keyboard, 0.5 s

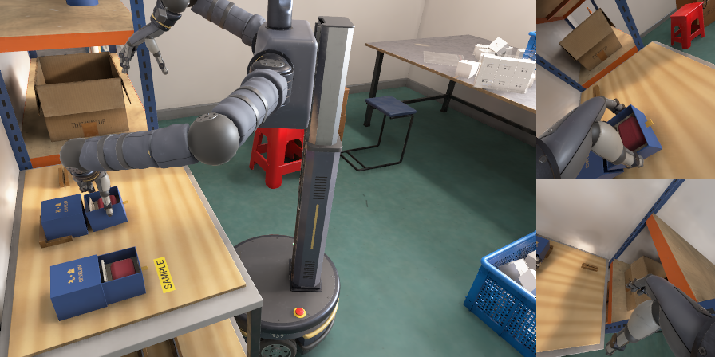R -349 363 1140, 0 100 0, -100 0 1, 96, tips 15 -12 123, 21 106 124, 4 106 125, -13 107 122, -28 104 102. L -392 605 817, 8 100 4, 42 0 -91, 80, tips 15 1 125, 23 -94 126, 7 -94 125, -10 -43 56, -22 -42 51. Base. Camera 676, 2 54 84, 100 -4 0

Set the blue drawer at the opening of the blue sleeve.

L> a6 f1 s3 k1 j1 x14
